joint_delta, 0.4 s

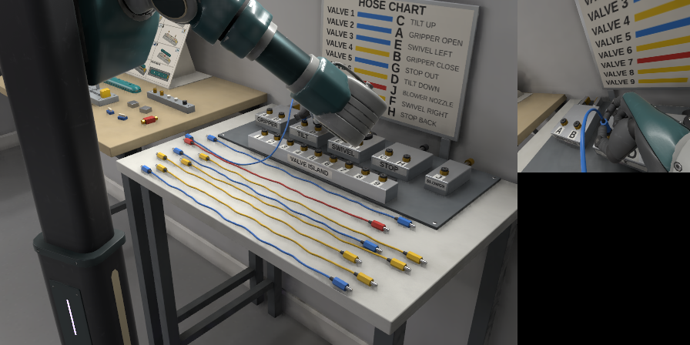R joints 24 48 -50 86 38 -9 75, 601 -154 70, 29 74 -61, 95 -30 8, 1, tips 19 36 105, 19 58 108, 6 45 62, -10 43 56, -22 42 51. Torso joints 837. Base. Camera -656 -643 600, 79 39 -46, 43 -90 -2

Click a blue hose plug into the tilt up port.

R499495491484502511496499t500516491i503484490m500499500r500501500l500500500 B500500500
